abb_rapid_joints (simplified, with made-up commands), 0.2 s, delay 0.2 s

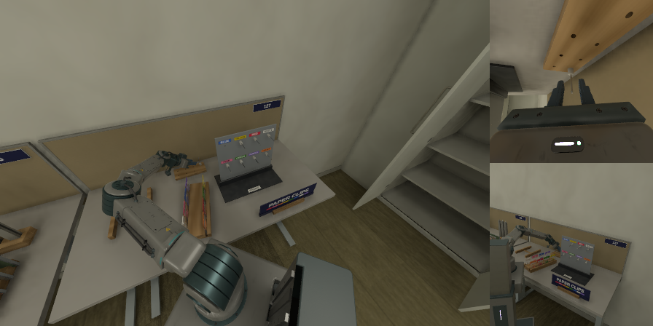R joints 7 83 -62 67 23 36 -111, 541 -533 76, -20 -72 -67, 96 -26 0, 28. Torso joints 610. Base. Head -69 43. Camera -47 72 787, 26 -69 -68, -94 -35 0
MoveAbsJ [6.9,83.2,-62.3,67.2,23.3,36.0,-111.3], v10, fine, tool0;
g_MoveTo 28.2;
Set_torso [609.6];
Set_base [0.0,0.0,0.0];
Set_head [-69.3,42.8];

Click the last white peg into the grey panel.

MoveAbsJ [8.6,84.2,-61.9,65.7,23.2,35.7,-111.2], v40, fine, tool0;
g_MoveTo 24.2;
Set_head [-69.2,42.8];
